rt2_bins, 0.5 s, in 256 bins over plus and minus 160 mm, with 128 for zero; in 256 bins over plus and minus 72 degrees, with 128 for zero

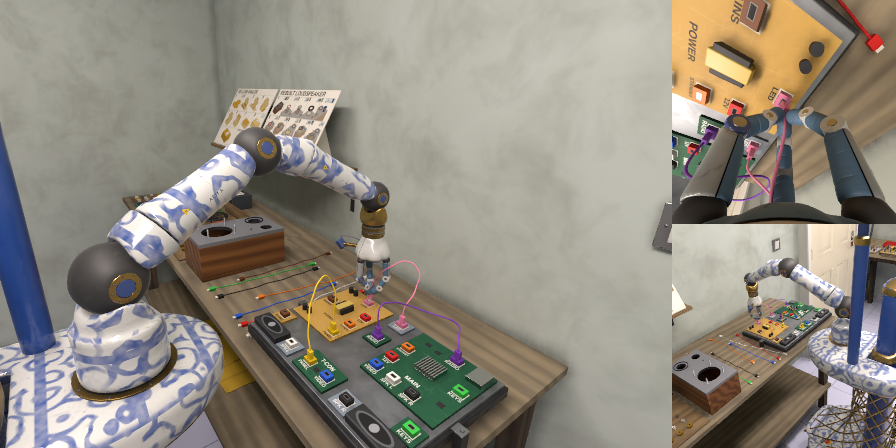R 641 21 96, -2 -5 -100, 100 -2 -2, 2, tips 0 -8 147, 7 8 145, -7 4 146. Base. Camera 17 -637 588, 57 75 -33, 80 -60 2

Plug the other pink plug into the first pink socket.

0 128 128 128 128 128 128 255 128 130 128 125 117 128 131 125 126 128 128 128
